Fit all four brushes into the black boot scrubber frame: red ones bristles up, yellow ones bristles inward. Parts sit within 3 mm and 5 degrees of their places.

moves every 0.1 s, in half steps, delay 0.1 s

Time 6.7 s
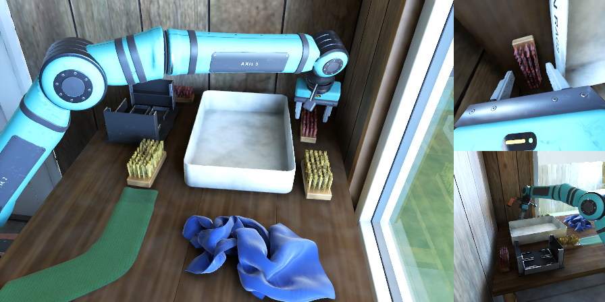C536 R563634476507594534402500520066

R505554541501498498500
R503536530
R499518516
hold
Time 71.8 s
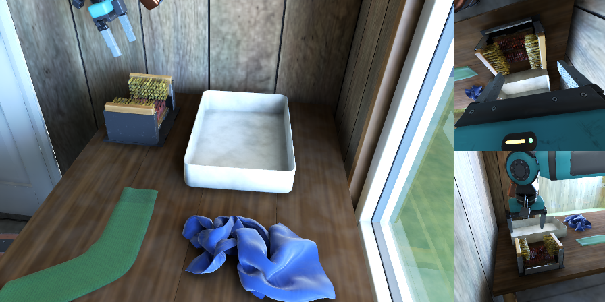C536 R430594498532595496512500599110

done
